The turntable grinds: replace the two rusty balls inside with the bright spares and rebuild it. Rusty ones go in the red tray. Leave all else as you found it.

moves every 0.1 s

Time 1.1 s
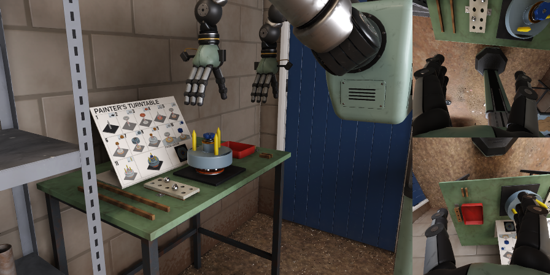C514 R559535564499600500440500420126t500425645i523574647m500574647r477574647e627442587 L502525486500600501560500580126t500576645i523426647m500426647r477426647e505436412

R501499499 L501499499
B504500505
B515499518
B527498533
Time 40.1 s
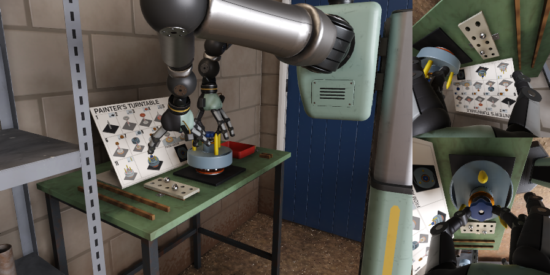C514 R502565541499600499591500458033t500474644i523581643m500525646r477581644e552452583 L474562487483585550408504462122t500571645i523398629m500431647r477398629e489477380

R503499501501444500500e499497497
R503499502500444500500
R503499502500444500500m500462482r500498501e500501501
R503499502500443501500
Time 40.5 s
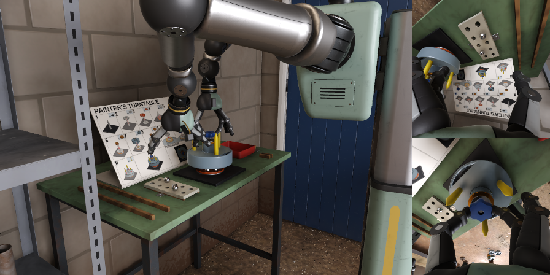C514 R502565541500600499592501540033t500473644i523578645m500524646r477579645e552451582 L474562487483585550408504462122t500571645i523398629m500431647r477398629e489477380

R503499502500444500500e500500500
R502499502500445500500e499502501
R502499502500444500500e499503502
R502499502500444501500e500502501
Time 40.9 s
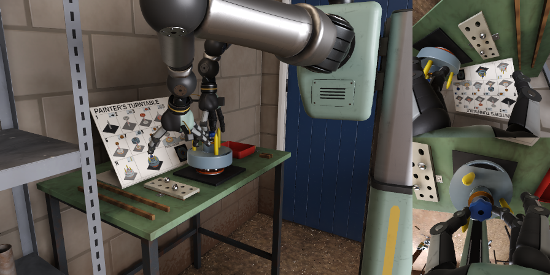C514 R502564542500600499531501595033t500473644i523577645m500524646r477577645e552451582 L474562487483585550408504462122t500571645i523398629m500431647r477398629e489477380

R502499502500444501500
R502499502500444500500e499502501
R501499501500444500500
R501499501500449500500
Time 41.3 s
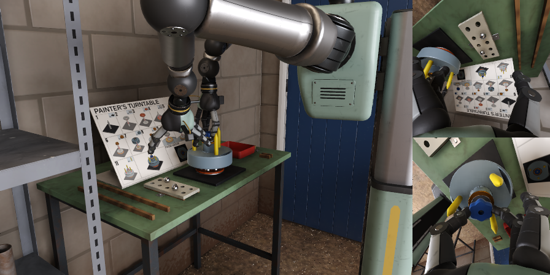C514 R502564542500600499449501586033t500473644i523577645m500524646r477577645e552450582 L474562487483585550408504462122t500571645i523398629m500431647r477398629e489477380

R502498501500470501500
R502496501500492501500
R501496501500502500500
R501496501500503500500
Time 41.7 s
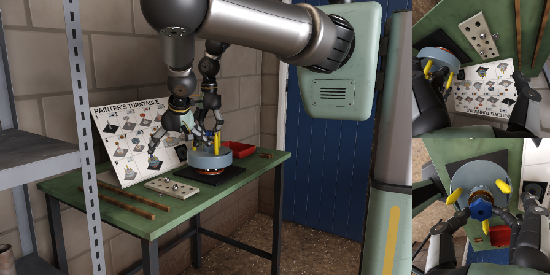C514 R502563542499600499429500571033t500473644i523577645m500524646r477577645e552448580 L474562487483585550408504462122t500571645i523398629m500431647r477398629e489477380

hold
hold
hold
R502488501
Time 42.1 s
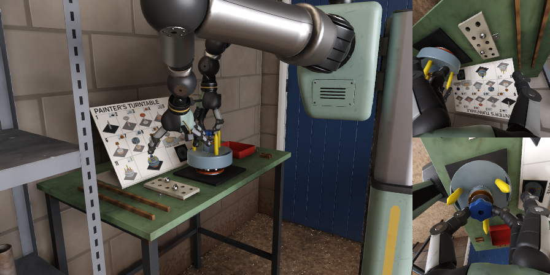C514 R502563542499600499430500571033t500473644i523577645m500524646r477577645e553448581 L474562487483585550408504462122t500571645i523398629m500431647r477398629e489477380

R502476501
R501469503500502500500
R501469505500505500500
R501478515500513500500
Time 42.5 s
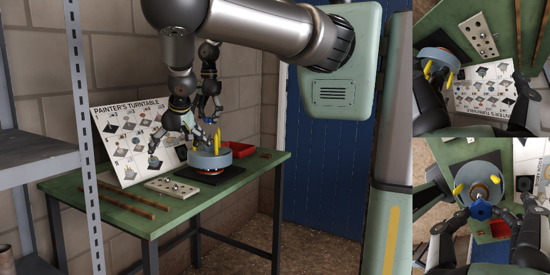C514 R502550544499600500435500576033t500473644i523577645m500524646r477577645e558442581 L474562487483585550408504462122t500571645i523398629m500431647r477398629e489477380

R499490525500522500500
R498499533500527499500
R499503535499529499500
R500504535500530500500
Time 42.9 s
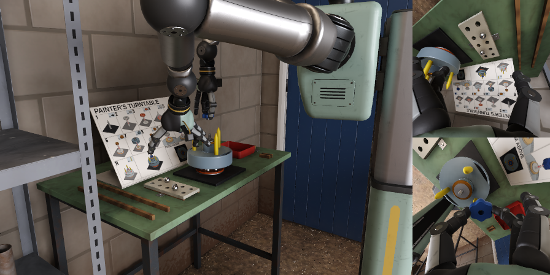C514 R501550558500600499470501595033t500473644i523577645m500524646r477577645e562444588 L474562487483585550408504462122t500571645i523398629m500431647r477398629e489477380

R501505532500530500500e507518520
R503507529500530500500e506520520
R506510526501530500500
R510512521501531500500
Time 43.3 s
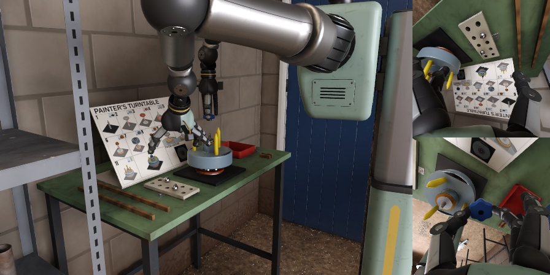C514 R502554570500600499516501599033t500473644i523577645m500524646r477577645e566451596 L474562487483585550408504462122t500571645i523398629m500431647r477398629e489477380

R514515516500530500500
R517518511500530500500
R521521506501530500500
R525525501501530500500
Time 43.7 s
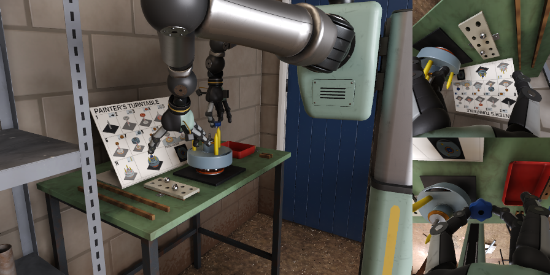C514 R510562574499600500558500581033t500473644i523577645m500524646r477577645e571458603 L474562487483585550408504462122t500571645i523398629m500431647r477398629e489477380

R528527498500529500500
R532530494500530500500
R533531491500530500500e508520511
R534532490500530500500
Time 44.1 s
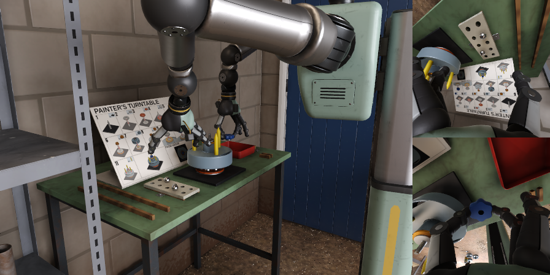C514 R523576571499600500588501548033t500473644i523577645m500524646r477577645e575467609 L474562487483585550408504462122t500571645i523398629m500431647r477398629e489477380

R533532490500529500500e510531513
R528532492500525500500e507533511
R522532495500519500500
R512531496500510500500
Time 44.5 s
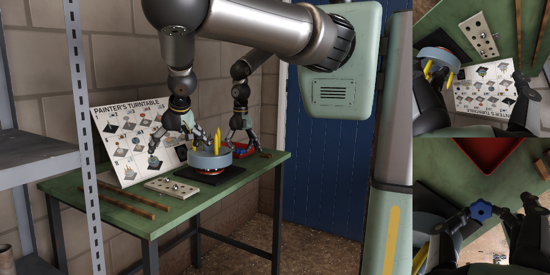C514 R534591568499600499599501516033t500473644i523577645m500524646r477577645e579479613 L474562487483585550408504462122t500571645i523398629m500431647r477398629e489477380

R505529498500504500500e498528502
R501522499e498523501
R501514500e498513500
R501506500
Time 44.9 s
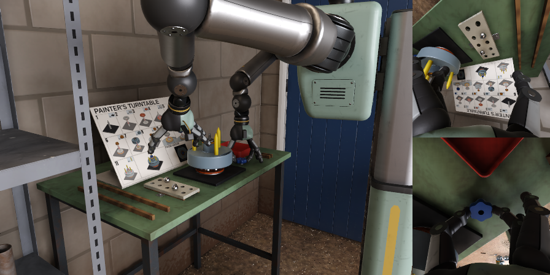C514 R534599568499600499599501514033t500473644i523577645m500524646r477577645e578488614 L474562487483585550408504462122t500571645i523398629m500431647r477398629e489477380

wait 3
Rt500520493m500470488
Rt500507498m500489497
Rt500499500m500500501
Rm500501500
hold
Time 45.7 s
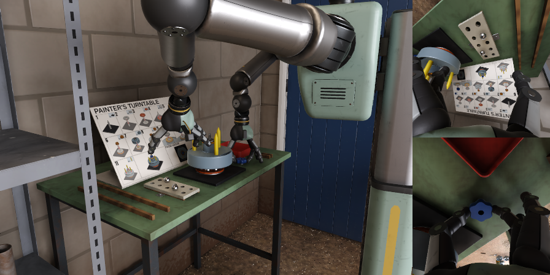C514 R534599568499600499599501514037t500472644i523577645m500526647r477577645e578488614 L474562487483585550408504462122t500571645i523398629m500431647r477398629e489478380

R501500500t500499500
Rt500497500m500502500
Rt500492500i500508496m500507500r500508496
Rt500489500i500514492m500510500r500514492
Rt500493500i500514492m500507500r500514492
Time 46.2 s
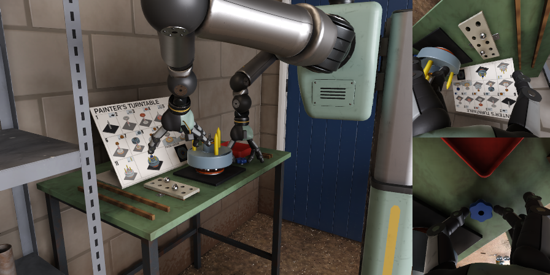C514 R534599568499600499599501514049t500466644i523584642m500533647r477584642e578488614 L474562487483585550408504462122t500571645i523398629m500431647r477398629e489477380

Ri500513491r500513491
Ri500510493r500511492
Rt500500501i500508494r500509493
Ri500506496r500506495
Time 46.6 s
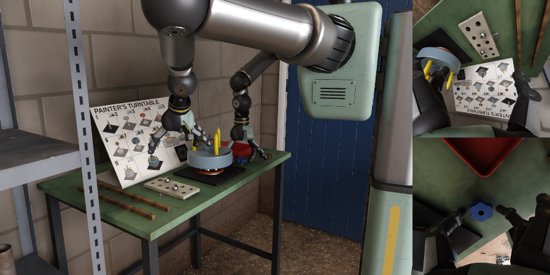C514 R534599568499600499599501514056t500462644i523598633m500536646r477599632e578488614 L474562487483585550408504462122t500571645i523398629m500431647r477398629e489477380

R501497500i500504497r500504497
R501486500i500502498
R500474499
R498462497500501500500i500502498
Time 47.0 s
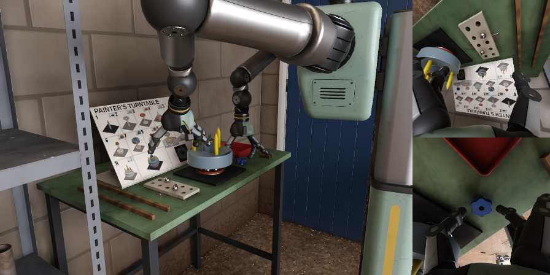C514 R534595568499600499599501514056t500462645i523600631m500536646r477603629e579485614 L474562487483585550408504462122t500571645i523398629m500431647r477398629e489477380

R496453495500503500500i500502498
R491448492500506500500e499470495
R487446489500508499500e492467490
R483447485500509499500e488459485
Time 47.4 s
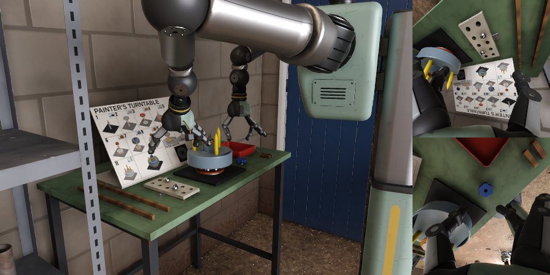C514 R530572565499600499600501506056t500462645i523598633m500536646r477603629e580473612 L474562487483585550408504462122t500571645i523398629m500431647r477398629e489478380

R478450482500511500500i500503498e485461481
R471460476500516500500e475466474
R465473470500520500500i500504496e466473469
R460487468500521500500e460486467
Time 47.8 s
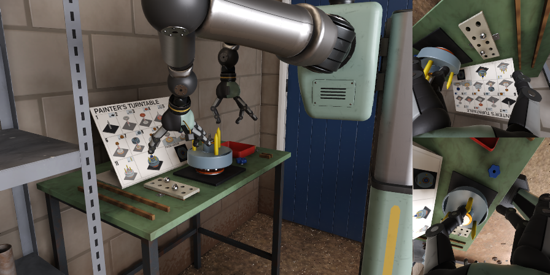C514 R518555555499600500599501483056t500462645i523600631m500536646r477603629e570457602 L474562487483585550408504462122t500571645i523398629m500431647r477398629e489477380

R460498468500521500500e459499469
R469503474499517500500e468505476
R481502483499511500500
R492501492500505501500
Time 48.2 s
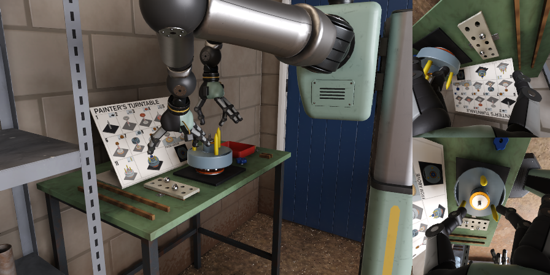C514 R503555543500600499591499459056t500462645i523602629m500536646r477603629e556458591 L474562487483585550408504462122t500571645i523398629m500431647r477398629e489477380

hold
hold
hold
hold
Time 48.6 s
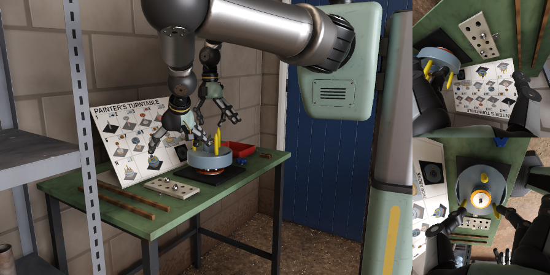C514 R503555543499600500591500458056t500462645i523602629m500536646r477603629e555458590 L474562487483585550408504462122t500571645i523398629m500431647r477398629e489477380

Rt500494501i500496503m500506501r500496503
Rt500482503i500488509m500518503r500487509
Rt500473502i500478514m500528502r500480513
Rt500470499i500477514m500527499r500477513
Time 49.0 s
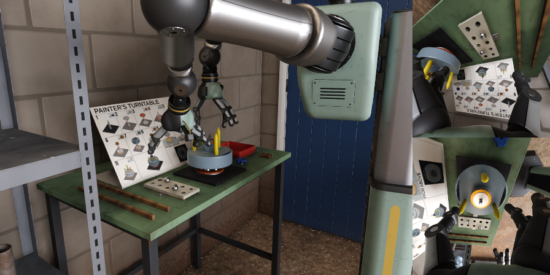C514 R503555543499600500591500458097t500443648i523587640m500558650r477587640e555458590 L474562487483585550408504462122t500571645i523398629m500431647r477398629e489477380

Rt500479498i500483509m500519498
Rt500487497m500512497
Rt500492498
Rm500503499
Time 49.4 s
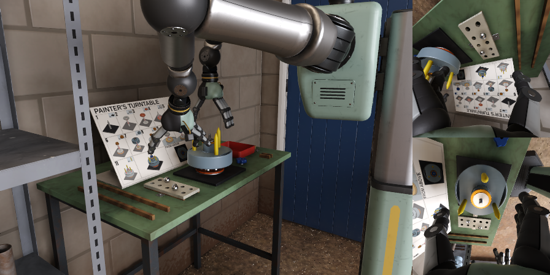C514 R503555543499600500591500458126t500426646i523575646m500573647r477575646e555458590 L474562487483585550408504462122t500571645i523398629m500431647r477398629e489477380

R501501500t500500499i500497500m500499500r500497500
R500510500500501500500t500504499i500494500m500495500r500494500
R500520499
R501525499t500504500i500495500m500495500r500495500
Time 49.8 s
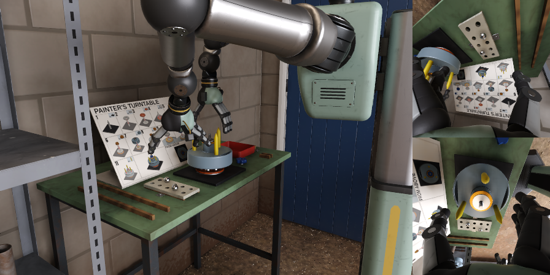C514 R502561542499600500590500457121t500429645i523568646m500569647r477569646e553460590 L474562487483585550408504462122t500571645i523398629m500431647r477398629e489478380

R501527500t500504500i500495500m500495500r500495500
R501527501500500500500i500495500m500495500r500495500
R502524500t500503500i500495500m500496500r500495500
R502519500t500503500i500495500m500496500r500495500
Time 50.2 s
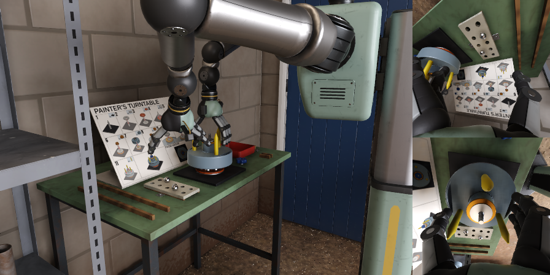C514 R502572542500600500590500457111t500433645i523562647m500563647r477562647e550468590 L474562487483585550408504462122t500571645i523398629m500431647r477398629e489477380

R502513500t500503500i500495500m500496500r500495500
R502507500t500503500i500495500m500496500r500495500
Rt500504500i500495500m500496500r500495500
Rt500504500i500495500m500496500r500495500
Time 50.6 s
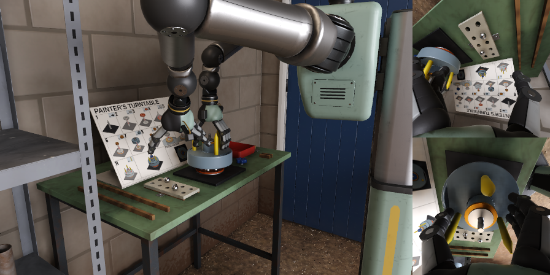C514 R503575542500600500590500457103t500437645i523556646m500558647r477556647e549470590 L474562487483585550408504462122t500571645i523398629m500431647r477398629e489477380

Rt500504500i500495500m500496500r500495500
Rt500504499i500495500m500496500r500495500
Rt500504499i500495500m500495500r500495500
Rt500504500i500495500m500495500r500495500
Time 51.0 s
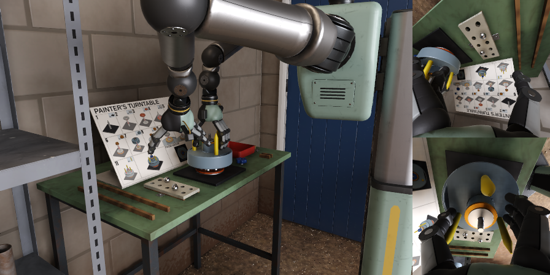C514 R503575542500600500590500457093t500442645i523550646m500553647r477550646e549470590 L474562487483585550408504462122t500571645i523398629m500431647r477398629e489477380

Rt500504500i500495500m500495500r500495500
Rt500505500i500495500m500495500r500495500
Rt500505500i500495500m500495500r500495500
Rt500505500i500495500m500495500r500495500
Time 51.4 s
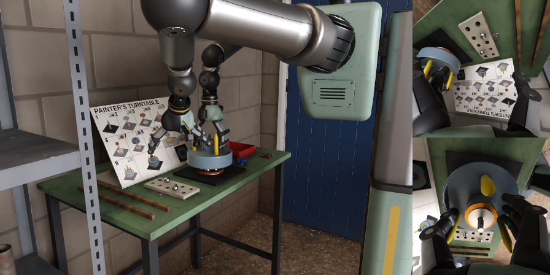C514 R503575542500600500590500457084t500446645i523545646m500548647r477545646e549470590 L474562487483585550408504462122t500571645i523398629m500431647r477398629e489477380

Rt500505500i500495500m500495500r500495500
Rt500505500i500495500m500495500r500495500
Rt500505500i500495500m500495500r500495500
Rt500505500i500495500m500495500r500495500
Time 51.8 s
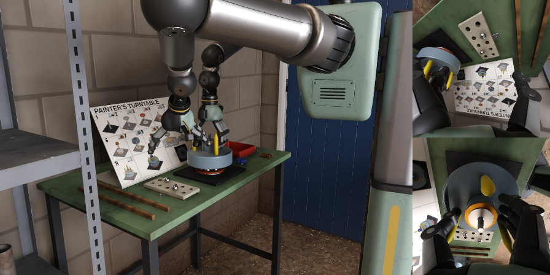C514 R503575542500600500590500457073t500451645i523539646m500542647r477539646e549470590 L474562487483585550408504462122t500571645i523398629m500431647r477398629e489477380

Rt500505500i500495500m500495500r500495500
Rt500504500i500495500m500495500r500495500
Rt500505500i500495500m500495500r500495500
Rt500505500i500495500m500495500r500495500
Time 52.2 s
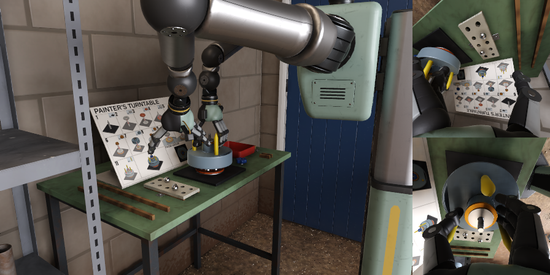C514 R503575542500600500590500457061t500457645i523533646m500535647r477533647e549470590 L474562487483585550408504462122t500571645i523398629m500431647r477398629e489477380

Rt500505500i500495500m500495500r500495500
R501499501t500505500i500495500m500495500r500495500
Rt500505500i500495500m500500499r500495500
Rt500505500i500495500m500501500r500495500
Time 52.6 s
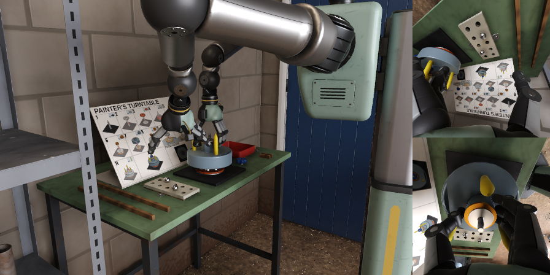C514 R503575542500600500590500457054t500461645i523528647m500533647r477529647e549470590 L474562487483585550408504462122t500571645i523398629m500431647r477398629e489477380

Rt500500499i500495500r500499500
Rt500499500i500495500
Ri500495500
Ri500495500
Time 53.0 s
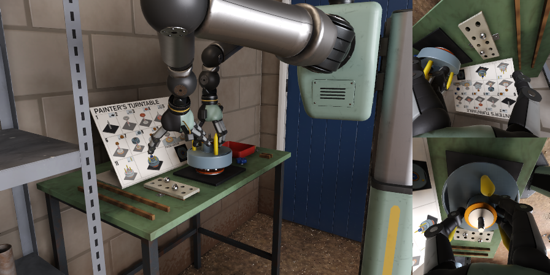C514 R502575542500600500590500457056t500461645i523522646m500535647r477529647e549470590 L474562487483585550408504462122t500571645i523398629m500431647r477398629e489477380

Ri500495500
Ri500499500
Rt500512498i500495498m500494499r500493498
Rt500527493i500488495m500486497r500486496
R501499500t500538487i500481493m500480495r500479494
Rt500536487i500482493
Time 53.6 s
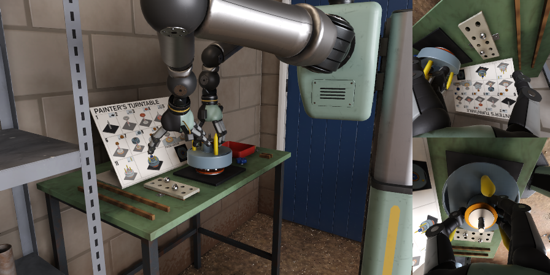C514 R502575543500600500590500457050t500465644i523518646m500533646r477527646e549470590 L474562487483585550408504462122t500571645i523398629m500431647r477398629e489478380

Rt500536486i500481493m500479495r500478493
R502497500
R501496500
R501494500
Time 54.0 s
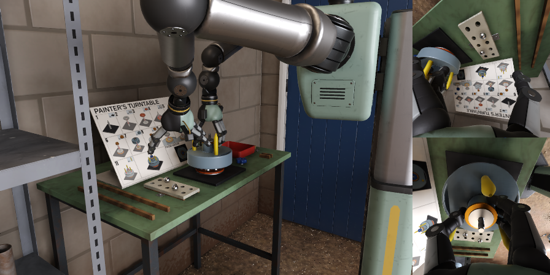C514 R502575543500600500590500457050t500465644i523518646m500532646r477527646e549470590 L474562487483585550408504462122t500571645i523398629m500431647r477398629e489478380

R501491500
R501488500
R501486500
R501487499
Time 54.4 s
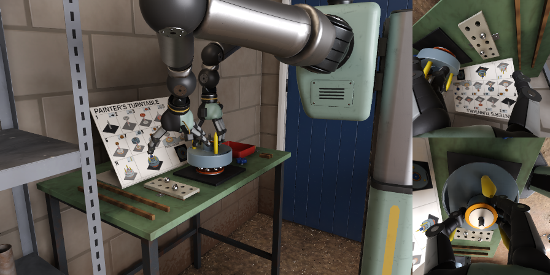C514 R502573543500600500590500457050t500465644i523518646m500533647r477528647e550469590 L474562487483585550408504462122t500571645i523398629m500431647r477398629e489478380

hold
R502486500
R501487500e501495499
Re500497498
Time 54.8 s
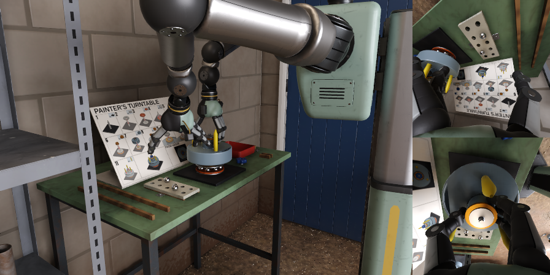C514 R502571543500600500590500457050t500465644i523518646m500533647r477528647e550468590 L474562487483585550408504462122t500571645i523398629m500431647r477398629e489477380

Re499499498
Re501498500
R502493500e500498499
Re500498499
Re500498499
R502490500498500501500e503497501
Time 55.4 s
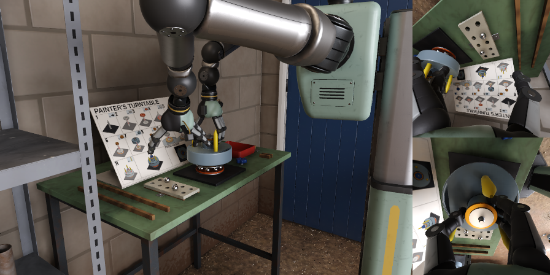C514 R502571543500600500590500457050t500465644i523518646m500533647r477528647e550468590 L474562487483585550408504462122t500571645i523398629m500431647r477398629e489477380

R503488500497500501500e505497503
R503484501e505494502
R502481500e504492501
R501477500e504491500
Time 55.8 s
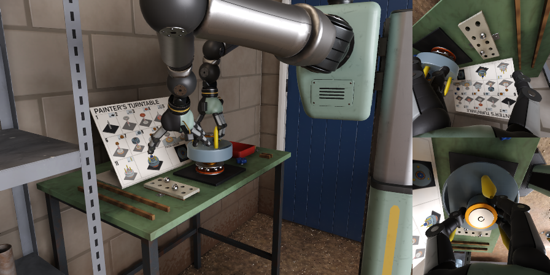C514 R503568543500600498590499457050t500465644i523518646m500533647r477528647e552466592 L474562487483585550408504462122t500571645i523398629m500431647r477398629e489477380

R502474499499500500500e505488499
R502467500e507483498
R502458500e509479498
R502453500e510477497
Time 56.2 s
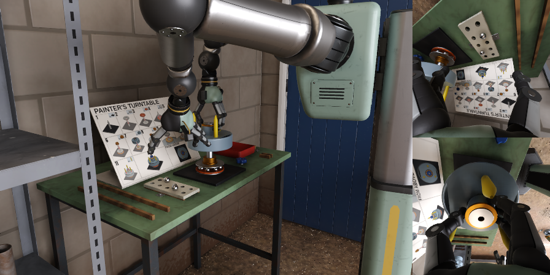C514 R503556543500600497590499457050t500465644i523518646m500533647r477528647e555460592 L474562487483585550408504462122t500571645i523398629m500431647r477398629e489477380

R502453500e511473494
R502456506e515469493
R503460515e518473497
R505476531e520488509
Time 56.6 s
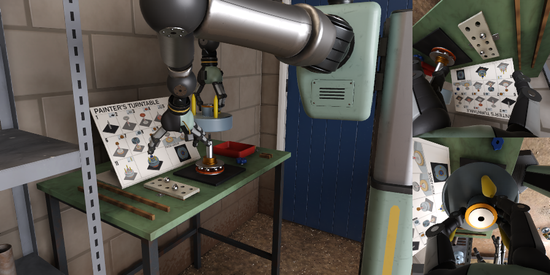C514 R503540545500600497591499458050t500465644i523517646m500533647r477528647e562448590 L474562487483585550408504462122t500571645i523398629m500431647r477398629e489478380

R506494546e521501518
R507504556e522506520
R507505557e521507519
R507503554e519506516
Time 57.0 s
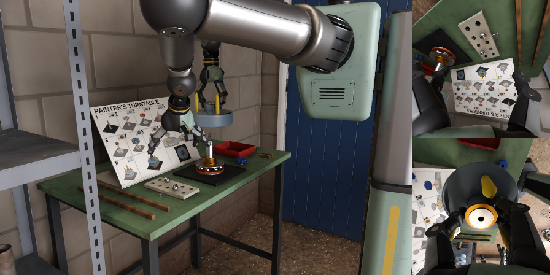C514 R505542565500600497590498457050t500465644i523517646m500533647r477528647e572451599 L474562488483585550408504462122t500571645i523398629m500431647r477398629e489478380

R507502552e517506513
R505503551e513507511
R502504552e507508508
R498506553
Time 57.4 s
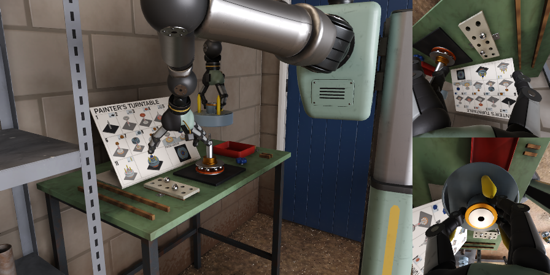C514 R507547591500600497591499458050t500465644i523517646m500533647r477528647e578454605 L474562487483585550408504462122t500571645i523398629m500431647r477398629e489477379

R494509551
R488511547
R482513544500500501500
R477516539
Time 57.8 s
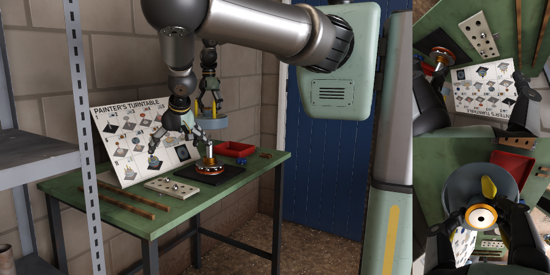C514 R502555614500600496590498457050t500465644i523517646m500533647r477528647e573461605 L474562488483585550408504462122t500571645i523398629m500431647r477398629e489478380

R474519534e462530488
R477522526e462536487
R484525518e467534486
R491528509
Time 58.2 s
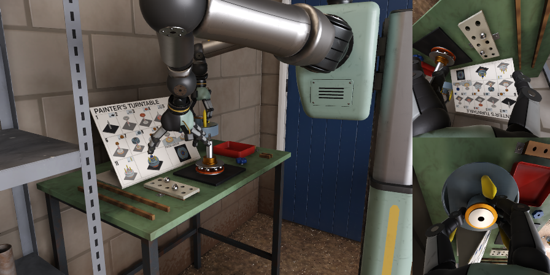C514 R492566626500600496591498458050t500465644i523517646m500532647r477527647e559475601 L474562488483585550408504462122t500571645i523398629m500431647r477398629e489477379

R497530502
R501526498
R501520496
R500511497
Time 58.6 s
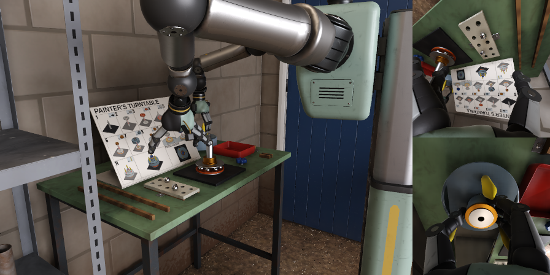C514 R491583628500600496590499457050t500465644i523517646m500532647r477527647e556484600 L474562488483585550408504462122t500571645i523398629m500431647r477398629e489477379

R501505497e494512496
R502498498e496508497
Re497504497
hold
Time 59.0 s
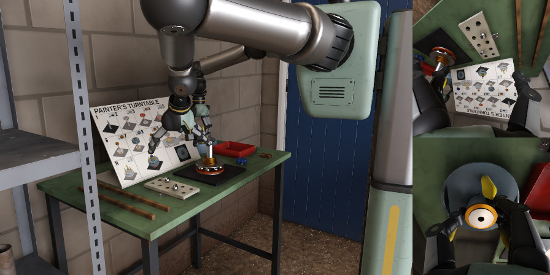C514 R490586628499600497590499457050t500465644i523517646m500532647r477527647e555487600 L474562488483585550408504462122t500571645i523398629m500431647r477398629e489477380

hold
R502501498t500530491i500488496r500485497
Rt500527493i500492498m500485498r500488498
R503501498500500500500t500508502i500519506m500503503r500515504
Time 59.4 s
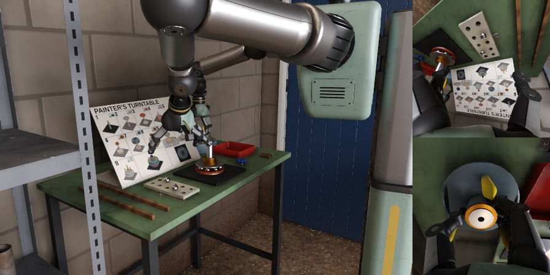C514 R490586628499600497590499457050t500465644i523517646m500533647r477528647e555488600 L474562487483585550408504462122t500571645i523398629m500431647r477398629e489477380

Rt500483506i500560499m500520504r500548499
Rt500464502i500572489m500537500r500563489
Rt500462498i500555484m500531498r500551483
Ri500527487m500522496
